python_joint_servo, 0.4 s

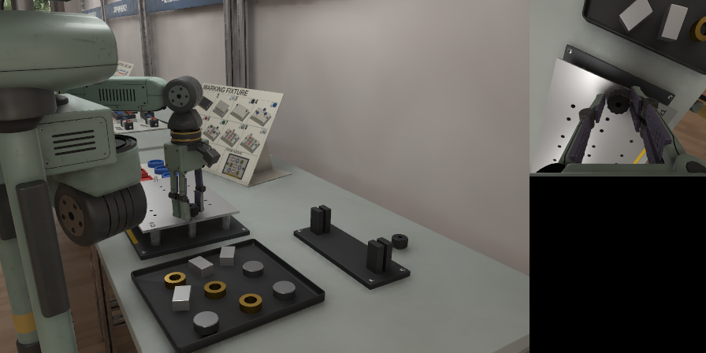R joints -106 109 61 144 56 90 32, 446 102 940, 0 0 -100, -97 -25 0, 41. Torso joints 614. Base. Camera 9 -705 1305, 59 74 -31, 78 -63 0
arm.servo_j([-1.845, 1.910, 1.070, 2.518, 0.971, 1.564, 0.563])
arm.gripper.move(0.041)
torso.move(0.614)
base.move(0.000, 0.000, 0.000)

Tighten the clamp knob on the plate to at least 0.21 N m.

arm.servo_j([-1.850, 1.916, 1.067, 2.518, 0.967, 1.559, -0.311])
